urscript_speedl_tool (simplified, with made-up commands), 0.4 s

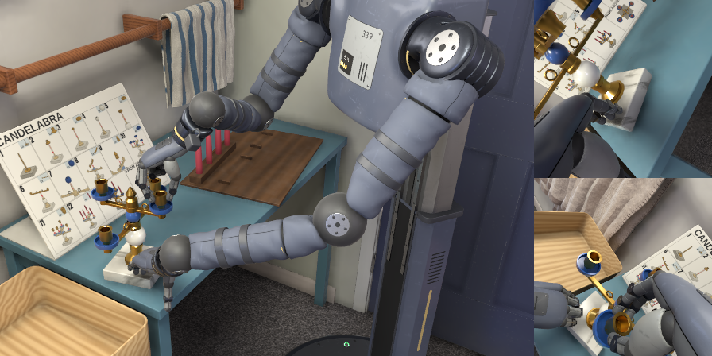R -214 658 1075, 0 100 -1, -100 0 0, 20, tips 15 28 124, 24 63 125, 6 63 125, -10 43 56, -22 42 51. L -218 846 997, -16 98 9, 49 16 -86, 96, tips 15 12 123, 21 -106 124, 4 -106 125, -13 -107 122, -28 -104 102. Base. Camera 882, 1 49 87, 100 -3 0

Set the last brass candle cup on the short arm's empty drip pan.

right: speedl(in_tool([0.000, 0.000, 0.000, -0.01, 0.01, 0.11]), a=5)
right: rq_move(241)
right: set_thumb([0.000, 0.000, 0.000])
right: set_index([0.000, 0.000, 0.000])
right: set_middle([0.000, 0.000, 0.000])
right: set_ring([0.000, 0.000, 0.000])
right: set_little([0.000, 0.000, 0.000])
left: speedl(in_tool([0.000, 0.000, 0.000, 0.00, 0.00, 0.00]), a=5)
left: rq_move(0)
left: set_thumb([0.000, 0.000, 0.000])
left: set_index([0.000, 0.000, 0.000])
left: set_middle([0.000, 0.000, 0.000])
left: set_ring([0.000, 0.000, 0.000])
left: set_little([0.000, 0.000, 0.000])
set_base([0.000, 0.000, 0.000])
